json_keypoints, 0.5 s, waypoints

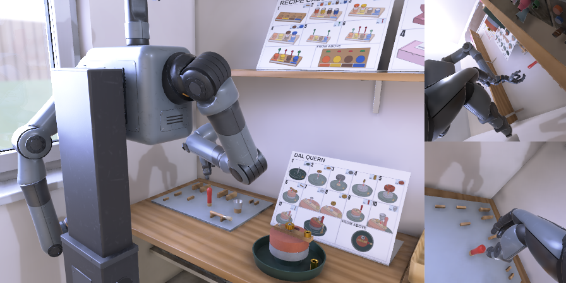R 473 133 155, 8 -5 -100, 74 68 3, 32, tips 16 23 124, 26 71 125, 6 71 124, -13 40 67. L 91 266 114, 88 34 32, -28 93 -22, 96, tips 17 13 122, 29 -106 123, 6 -107 125, -18 -107 121. Base. Camera -547 -792 614, 73 64 -23, 66 -75 0
{"right": {"points": [463.1, 138.9, 274.5, 453.8, 115.6, 154.3, 491.8, 150.5, 155.7], "thumb": [16.3, 22.7, 124.1], "index": [25.7, 70.9, 124.9], "middle": [5.6, 70.8, 124.5], "ring": [-13.1, 40.0, 66.5]}, "left": {"points": [-15.4, 224.8, 75.0, 74.5, 319.8, 100.9, 106.9, 211.4, 126.3], "thumb": [16.8, 12.6, 122.0], "index": [29.1, -106.0, 123.5], "middle": [5.6, -106.9, 124.6], "ring": [-18.0, -107.0, 121.0]}, "base": [0.0, 0.0, 0.000]}

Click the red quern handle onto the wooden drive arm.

{"right": {"points": [471.2, 131.6, 203.6, 461.3, 109.3, 83.3, 499.5, 144.4, 84.8], "thumb": [16.4, 22.7, 124.1], "index": [25.6, 70.9, 124.9], "middle": [5.6, 71.5, 125.2], "ring": [-13.2, 39.9, 66.5]}, "left": {"points": [-15.1, 224.7, 75.0, 74.8, 319.7, 100.9, 107.2, 211.2, 126.2], "index": [29.1, -105.9, 123.5]}}
